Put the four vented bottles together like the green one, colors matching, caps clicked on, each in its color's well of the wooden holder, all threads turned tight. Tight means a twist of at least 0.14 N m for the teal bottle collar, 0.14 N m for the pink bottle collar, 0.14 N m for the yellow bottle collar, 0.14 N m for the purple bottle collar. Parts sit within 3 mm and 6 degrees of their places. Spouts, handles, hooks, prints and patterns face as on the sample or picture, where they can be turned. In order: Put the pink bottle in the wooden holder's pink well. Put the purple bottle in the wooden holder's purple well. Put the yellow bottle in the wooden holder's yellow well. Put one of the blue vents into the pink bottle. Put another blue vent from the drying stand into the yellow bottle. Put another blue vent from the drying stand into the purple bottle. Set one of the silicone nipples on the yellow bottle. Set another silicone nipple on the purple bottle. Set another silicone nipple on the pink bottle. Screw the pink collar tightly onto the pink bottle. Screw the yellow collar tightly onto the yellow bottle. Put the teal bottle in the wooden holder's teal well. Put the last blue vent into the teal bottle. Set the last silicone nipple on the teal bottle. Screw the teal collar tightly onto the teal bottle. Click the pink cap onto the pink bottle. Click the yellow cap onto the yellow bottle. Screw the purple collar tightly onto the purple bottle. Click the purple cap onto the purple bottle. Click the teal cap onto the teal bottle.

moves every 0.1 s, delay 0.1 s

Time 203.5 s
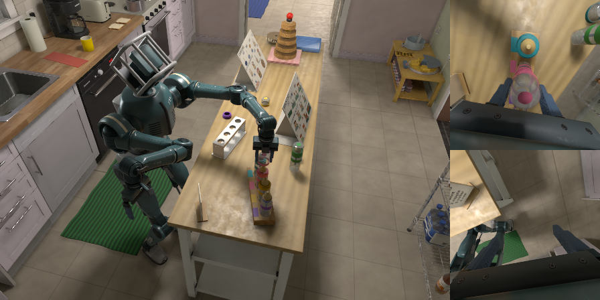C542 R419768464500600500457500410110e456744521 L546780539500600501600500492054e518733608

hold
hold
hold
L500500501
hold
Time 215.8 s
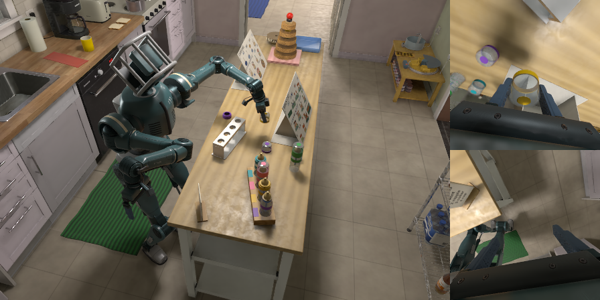C542 R419768464500600500457500410110e456744521 L557795637529596497510500599054e493741696

L494486448500507500500
Re501500500 L494486447500507500500e528497473
L494486448500506501500
L494485447500506500500
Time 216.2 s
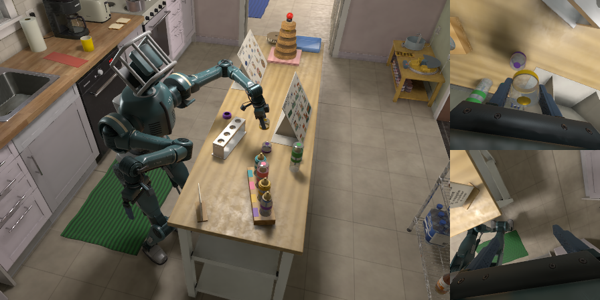C542 R419768464500600500457500410110e456744521 L554788611528596494521500598054e505740684

L493486448499506500500
L494486448499507500500
L494485448500507500500
L494485448500506500500e520489457
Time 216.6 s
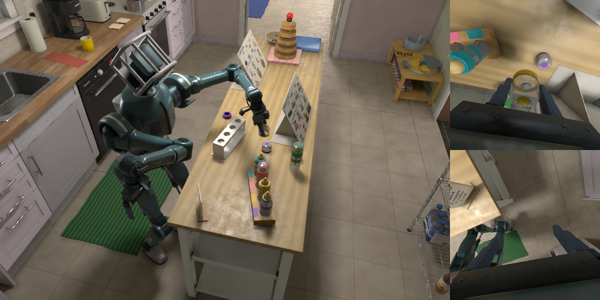C542 R419768464500600500457500410110e456744521 L551782589528596491531500595054e516739668

L494486448500506500500
L494486447500507500500
L494488448499507500500
L494490448499506500500
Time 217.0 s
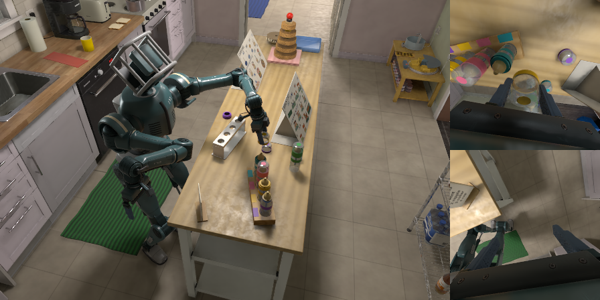C542 R419768464500600500457500410110e456744521 L549777569527596489539500592054e522735648

L493492446500506500500
L493495446500507499500
L493498445499507499500
L494500446499507500500
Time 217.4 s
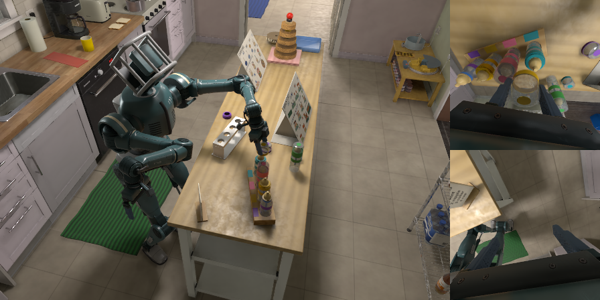C542 R419768464500600500457500410110e456744521 L545774546526596486548500588054e522733627

L494502447500506500500
L494506450500506500500
L495509455499506499500
L497510469499504499500
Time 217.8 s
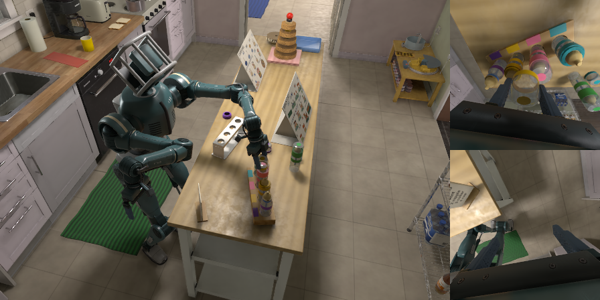C542 R419768464500600500457500410110e456744521 L543776524524596484555500583054e518733607

L498510482500502500500
L500507493500501500500
L500503498
hold
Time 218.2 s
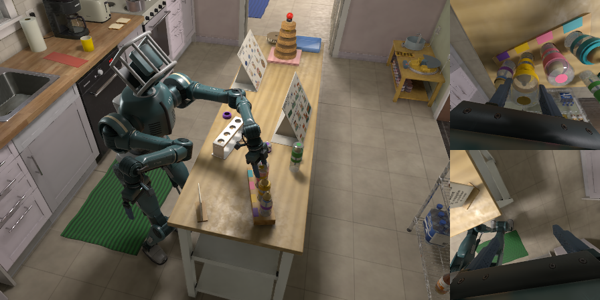C542 R419768464500600500457500410110e456744521 L542779519524596483557500582054e516735602

hold
L508504495
L514510491
L512517492
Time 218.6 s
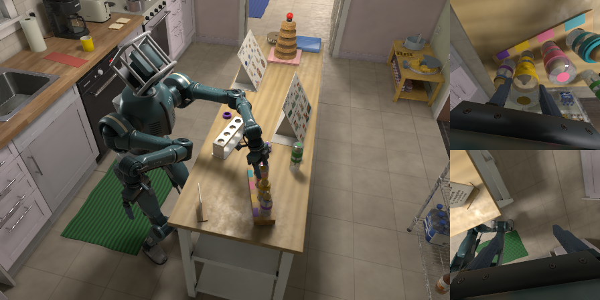C542 R419768464500600500457500410110e456744521 L545781517524596483557500582054e515736599

L507520495
L503518498
L501516499500500500497
L501512500
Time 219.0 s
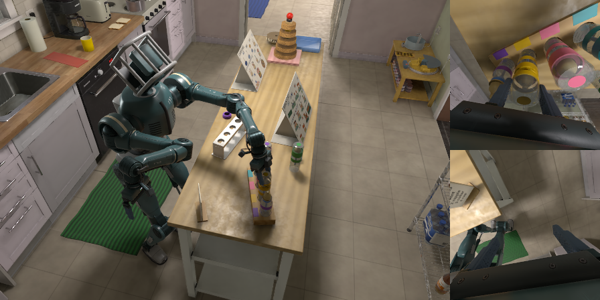C542 R419768464500600500457500410110e456744521 L547789516524596483557500582054e514739598

L500508500
hold
hold
L500502500500500500490
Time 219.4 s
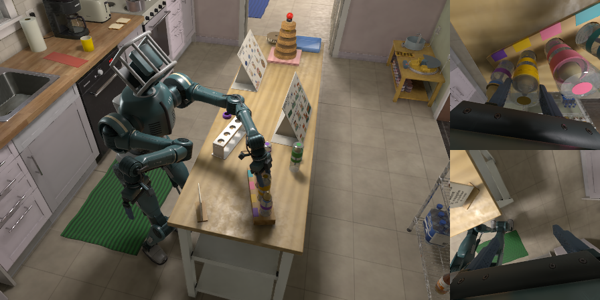C542 R419768464500600500457500410110e456744521 L547791516524596483557500582055e514740598

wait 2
L500504500
L500506500
L500509500
L501512500
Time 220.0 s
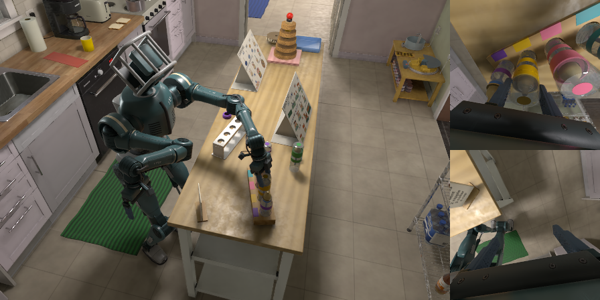C542 R419768464500600500457500410110e456744521 L547791516525595483557500582054e514741598

L500514501
L500515501
hold
L501515500
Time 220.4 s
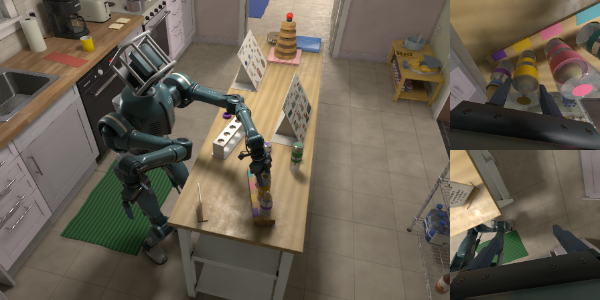C542 R419768464501600500457500410110e456744521 L547791516525595483557500582054e514741598

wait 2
L500510500
L500505500
L501500500
L500496500
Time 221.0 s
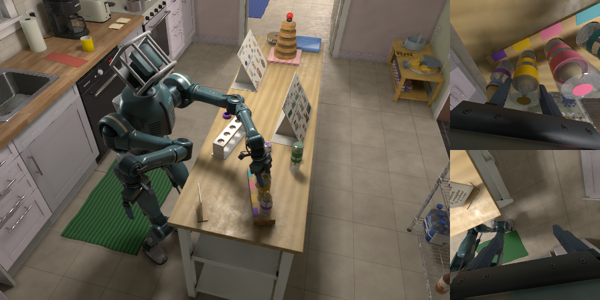C542 R419768464500600500457500410110e456744521 L547791516524596483557500582054e514741598

L500494500
L500493500
L500496500
hold
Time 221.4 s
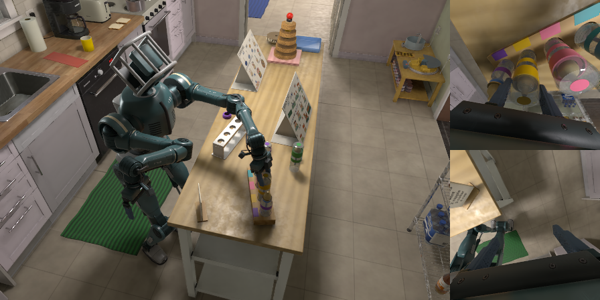C542 R419768464500600500457500410110e456744521 L547789516524596483557500582054e514740598

hold
L500502500
L500505500
L500506500
L500504500500500500510
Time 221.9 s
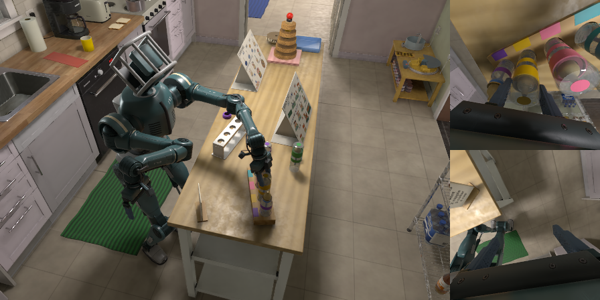C542 R419768464500600500457500410110e456744521 L547791516524596483557500582054e514740598

L500502500500500500509
hold
hold
L500498500
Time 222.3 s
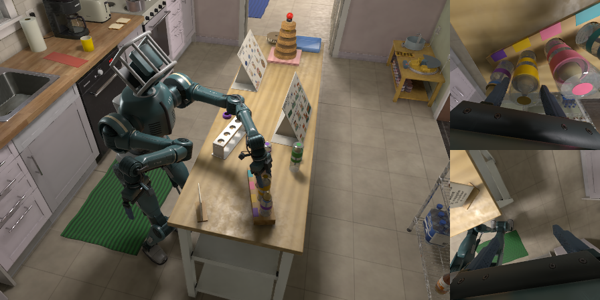C542 R419768464500600500457500410110e456744521 L547791516524596483557500582063e514741598

L500486500
L499472502
L497464510
L495463521500500501506
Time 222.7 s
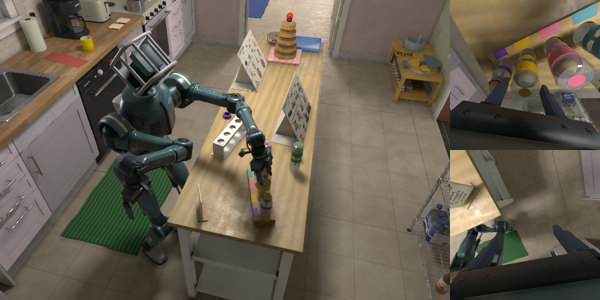C542 R419768464500600500457500410110e456744521 L547783517524596483557500582063e515736600

L491472536501500502500
L488484547502500502500
L487496554502500502500
L486503554502500503500
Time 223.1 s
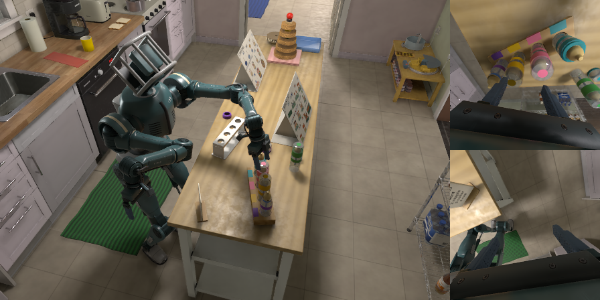C542 R419768464500600500457500410110e456744521 L543773533523596485557500582069e521732618

L485508554502500503500
L486511553502500503500e503505551
L486513553502500503500e499505551
L486514554502500503500e495506552
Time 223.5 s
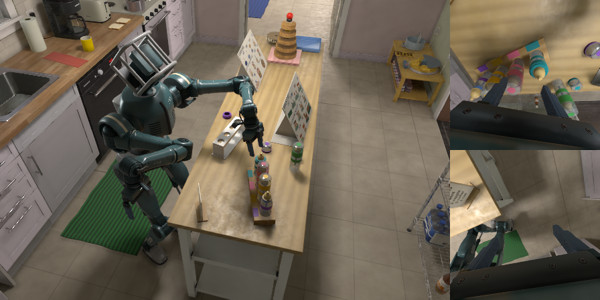C542 R419768464500600500457500410110e456744521 L536777559519597487557500582069e523735641

L486515553502500503500
L486514553502500503500
L486513553502500503500
L486513553502500503500
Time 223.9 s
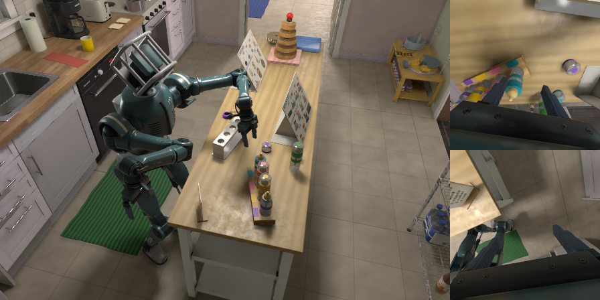C542 R419768464500600500457500410110e456744521 L531782579516598489557500582069e518738662

L486513552502500503500
L486513553502500503500
L487513552502500503500
L487513552502500502500
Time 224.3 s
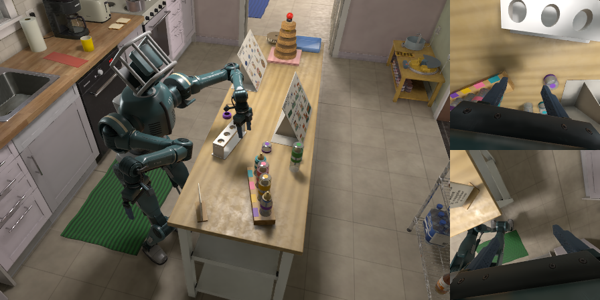C542 R419768464500600500457500410110e456744521 L525788605512599491557501582069e506740683

L486513553502500502500
L486512552502500503500
L486512552502500503500
L487512552502500502500e449500531
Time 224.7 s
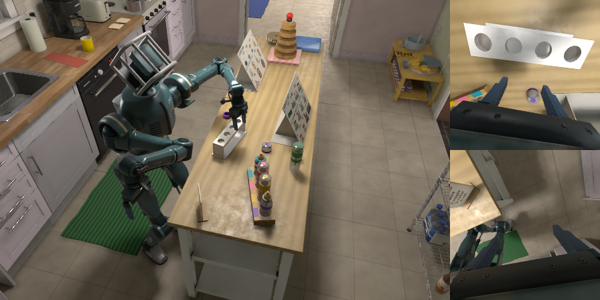C542 R419768464500600500457500410110e456744521 L519793627508599493557501582069e487740700

L487512553502500502500e447501526
L487511553502500503500
L486511553
L486513552502499502500
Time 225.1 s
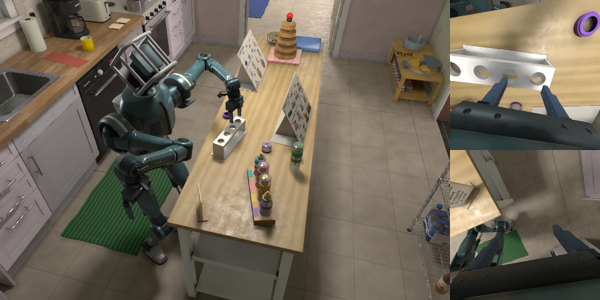C542 R419768464500600500457500410110e456744521 L514798650505600495557501582069e463740710

L487518550502500502500e455497506
L488523548502500503500e462499503
L488526547502500502500
L488527546502500502500
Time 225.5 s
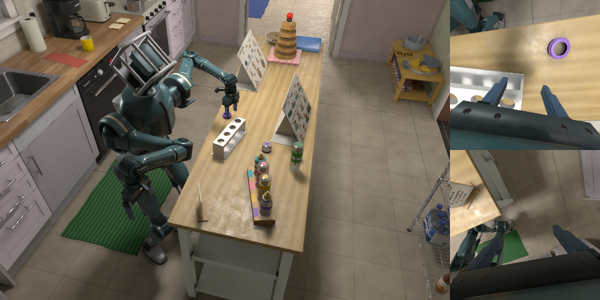C542 R419768464500600500457500410110e456745521 L509807671502600498557501582069e445738712

L489526544
L490523539501500501500
L492517530501500501500e488501499
L495511520501500501500e495503499
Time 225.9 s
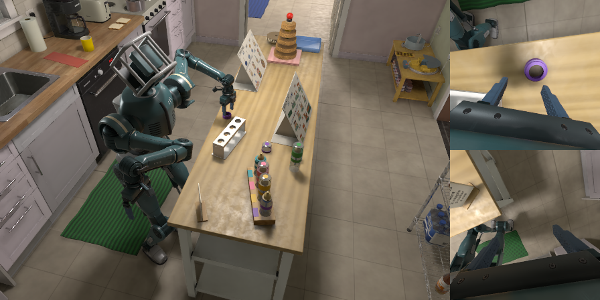C542 R419768464500600500457500410110e456744521 L505816687500600499557501582069e437737712

L498505509
hold
hold
hold
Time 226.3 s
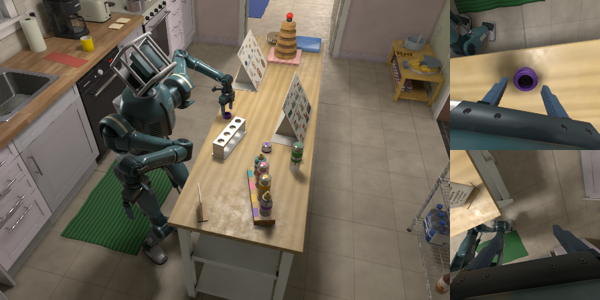C542 R419768464500600500457500410110e456745521 L504818690500600500557500582069e437737712

L501509500
L501517500
L501519500
L500516500
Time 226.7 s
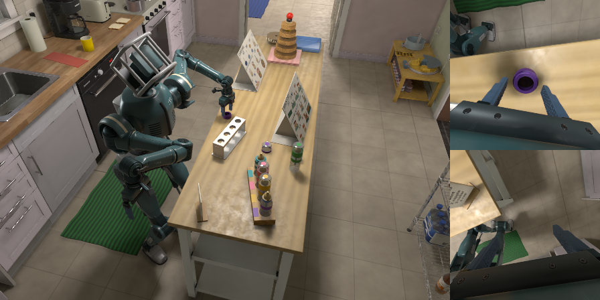C542 R419768464500600500457500410110e456745521 L504824690500600500557501582069e439738712

L500513500
L500509500e501505501
L500505500
hold
